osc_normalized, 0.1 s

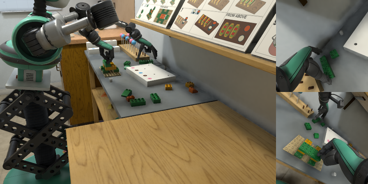R 397 48 897, 1 1 -100, 100 3 2, 0, tips 15 53 116, 25 47 124, 4 47 124, -10 41 60, -22 40 55. L 687 164 863, -1 -1 -100, -96 27 1, 96, tips 15 12 123, 24 -106 124, 6 -106 125, -10 -41 66, -21 -39 60. Base. Camera 162 -1233 1267, 29 87 -40, 95 -32 -1

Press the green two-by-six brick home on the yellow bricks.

[-0.001, -0.003, -0.002, 0.000, 0.000, 0.000, 1.00, 0.000, 0.000, 0.000, 0.006, 0.004, -0.001, 0.000, 0.000, 0.000, 0.000, 0.000, 0.000, 0.000, 0.000, 0.000, 0.000, 0.000, 0.000, 0.000, 0.000, 0.000, -1.00, 0.000, 0.000, 0.000, 0.000, 0.000, 0.000, 0.000, 0.000, 0.000, 0.000, 0.000, 0.000, 0.000, 0.000, 0.000, 0.000, 0.000, 0.000]
